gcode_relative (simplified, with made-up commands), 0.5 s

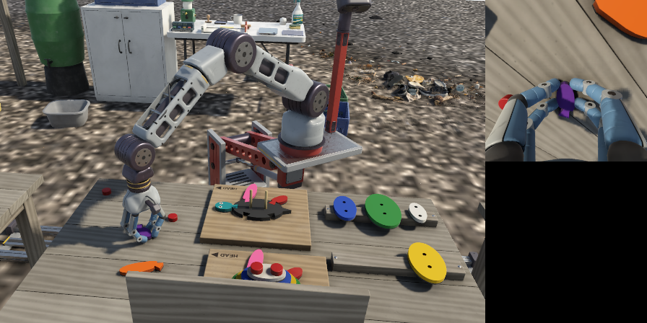R 517 -652 15, 1 0 -100, 26 -97 0, 14, tips 18 -16 145, 18 14 144, -18 20 146, -18 -20 146. Camera 1434 -826 752, -77 40 -49, 45 89 2

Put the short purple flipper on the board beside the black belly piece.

G91 G1 X20.8 Y51.6 Z37.8 A0.0 B0.0 C0.0 S11.8
